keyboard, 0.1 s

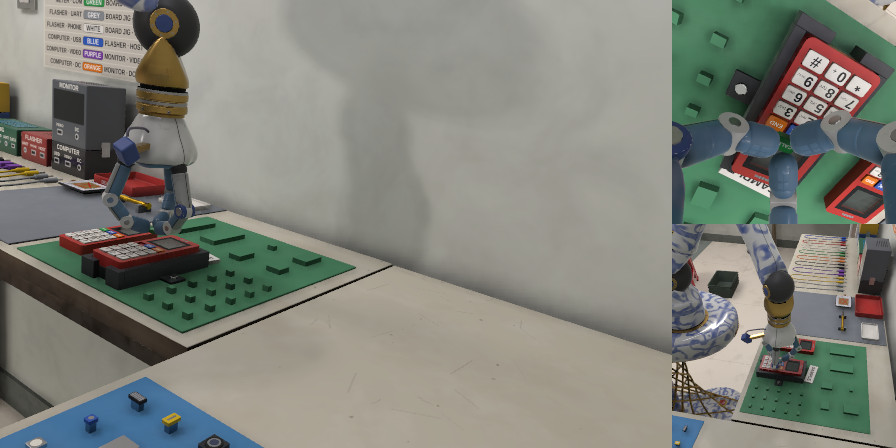R -205 212 681, -1 100 2, -82 -2 58, 9, tips 0 -12 132, 12 6 133, -11 6 133. Base. Camera 1122, 3 24 97, 99 -13 0

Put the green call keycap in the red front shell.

> a6 f5 w5 x9
